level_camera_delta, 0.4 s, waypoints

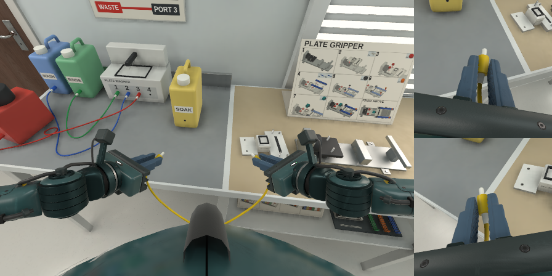R 138 422 304, -47 53 71, 83 0 55, 14. L -134 416 301, 48 52 71, 84 -2 -55, 14. Base. Head 0 48. Camera 582, 0 74 67, 100 0 0

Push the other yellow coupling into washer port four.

R500500500500500500486 L500500500500500500486 B519546465
